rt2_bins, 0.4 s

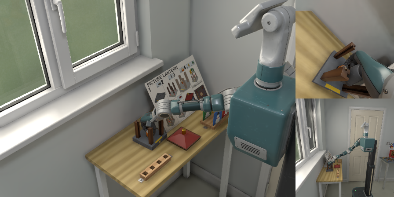R 656 -144 50, 1 -11 -99, 100 2 1, 19, tips 15 23 124, 15 68 125, 7 45 62, -10 43 56, -22 42 51. Base. Camera -240 871 1192, 54 -62 -57, -77 -64 -5

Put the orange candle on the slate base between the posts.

0 128 128 121 128 127 126 247 128 128 128 128 128 128 128 128 128 128 128 128 128 128 128 128 128 128
